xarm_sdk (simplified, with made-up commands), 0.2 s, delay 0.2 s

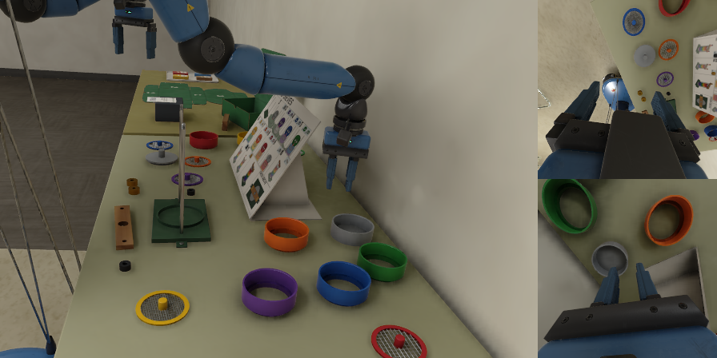R 392 -601 135, 0 0 -100, -25 97 0, 32. L 587 58 323, 0 0 -100, 0 -100 0, 94. Base. Camera -537 -713 513, 88 26 -38, 32 -94 9
right.set_servo_cartesian([392.1, -600.5, 134.8, 179.8, 0.0, -165.8])
right.set_gripper_position(289)
left.set_servo_cartesian([587.4, 57.8, 323.1, 180.0, 0.0, 0.0])
left.set_gripper_position(850)
base.move(0.0, 0.0, 0.0)

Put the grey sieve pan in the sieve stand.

right.set_servo_cartesian([392.8, -600.4, 134.4, 179.8, 0.0, -165.8])
left.set_servo_cartesian([588.4, 58.0, 322.5, 180.0, 0.0, 0.0])
base.move(-2.9, -3.0, 1.1)
